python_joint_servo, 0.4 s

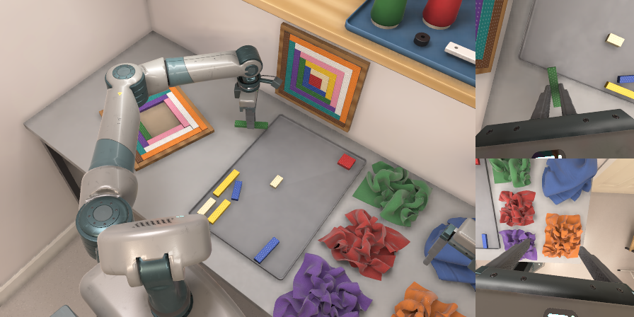R joints 109 58 -86 112 -73 104 -124, 520 -334 282, 0 0 -100, 0 -100 0, 128. L joints 85 52 -87 85 88 -86 -20, 671 393 70, 3 -4 -100, -80 -60 -1, 21. Torso joints 629. Camera -31 -240 1172, 42 41 -81, 70 -72 -1
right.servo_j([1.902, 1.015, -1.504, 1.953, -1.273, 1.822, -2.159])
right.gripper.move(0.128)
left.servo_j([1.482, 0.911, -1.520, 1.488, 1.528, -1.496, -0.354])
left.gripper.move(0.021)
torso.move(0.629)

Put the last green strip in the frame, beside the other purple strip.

right.servo_j([1.901, 1.014, -1.505, 1.953, -1.275, 1.821, -2.159])
left.servo_j([1.469, 1.160, -1.521, 1.553, 1.548, -1.461, -0.282])
left.gripper.move(0.000)
